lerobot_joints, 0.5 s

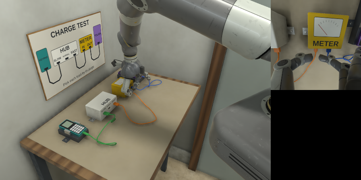R joints -37 65 -44 87 36 55 21, 682 66 42, 4 -7 -100, 51 -86 9, 16, tips 0 -20 158, 30 123 158, 0 18 161, -30 122 160. Torso joints 848. Base. Camera -57 481 591, 73 -42 -54, -51 -86 0
{"j1.pos": -37.1, "j2.pos": 65.5, "j3.pos": -44.1, "j4.pos": 86.6, "j5.pos": 36.3, "j6.pos": 54.9, "j7.pos": 20.9, "grip.pos": 10, "thumb_x.pos": 0.0, "thumb_y.pos": -20.5, "thumb_z.pos": 158.3, "index_x.pos": 30.3, "index_y.pos": 123.4, "index_z.pos": 158.3, "middle_x.pos": 0.0, "middle_y.pos": 18.4, "middle_z.pos": 160.5, "ring_x.pos": -30.3, "ring_y.pos": 121.5, "ring_z.pos": 159.7, "t1.pos": 848.4, "forward.pos": 0.0, "left.pos": 0.0, "turn_left.pos": 0.0}

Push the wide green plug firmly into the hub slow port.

{"j1.pos": -37.8, "j2.pos": 51.0, "j3.pos": -47.5, "j4.pos": 98.9, "j5.pos": 29.9, "j6.pos": 60.3, "j7.pos": 13.5, "grip.pos": 13, "thumb_x.pos": 0.0, "thumb_y.pos": -21.8, "thumb_z.pos": 158.2, "index_x.pos": 30.3, "index_y.pos": 125.6, "index_z.pos": 156.0, "middle_x.pos": 0.0, "middle_y.pos": 20.4, "middle_z.pos": 160.4, "ring_x.pos": -30.3, "ring_y.pos": 124.2, "ring_z.pos": 157.9, "t1.pos": 849.1, "forward.pos": 0.0, "left.pos": 0.0, "turn_left.pos": 0.0}
